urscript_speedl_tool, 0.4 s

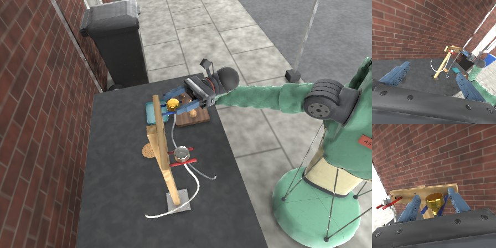R -91 493 491, -84 -10 -54, -54 1 84, 66. L 272 403 -64, -86 25 45, 42 -16 89, 110. Camera 1787, -8 77 63, 99 10 0

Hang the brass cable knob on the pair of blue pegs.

speedl(in_tool([0.048, 0.001, -0.059, 0.00, -0.40, -0.02]), a=5) # right
rq_move(94) # right
speedl(in_tool([0.000, 0.000, 0.000, 0.00, 0.00, 0.00]), a=5) # left
rq_move(0) # left
